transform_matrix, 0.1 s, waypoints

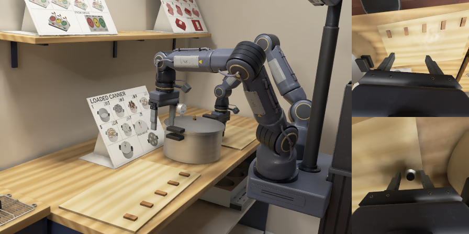R 456 -266 41, -1 0 -100, 15 99 0, 52. L 432 342 232, 0 0 -100, 17 98 0, 84. Base. Camera -241 1505 613, 46 -85 -25, -87 -49 7
right matrix: -0.988 0.152 -0.007 0.456 0.152 0.988 0.004 -0.266 0.008 0.003 -1.000 0.041; gripper: 0.052
left matrix: -0.985 0.173 0.004 0.432 0.173 0.985 -0.002 0.342 -0.005 -0.001 -1.000 0.232; gripper: 0.084
base: 0.000 0.000 0.000

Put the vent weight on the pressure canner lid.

right matrix: -0.986 0.164 -0.006 0.456 0.164 0.987 0.003 -0.265 0.007 0.002 -1.000 0.032
left matrix: -0.982 0.187 0.000 0.431 0.187 0.982 0.001 0.341 0.000 0.001 -1.000 0.232
